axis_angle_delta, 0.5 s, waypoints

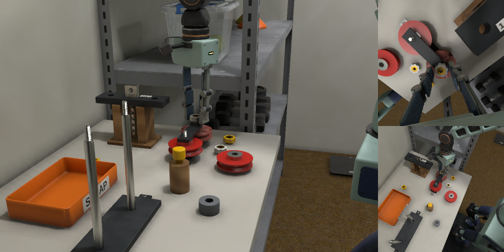R 497 -12 85, 0 1 -100, 96 -26 0, 38. Base. Camera 22 854 405, 47 -82 -34, -87 -49 -1

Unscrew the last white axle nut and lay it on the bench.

position: 0.0 0.0 0.0; rotation: 0.00 0.00 -1.00 63.2
base: 0.0 0.0 0.0
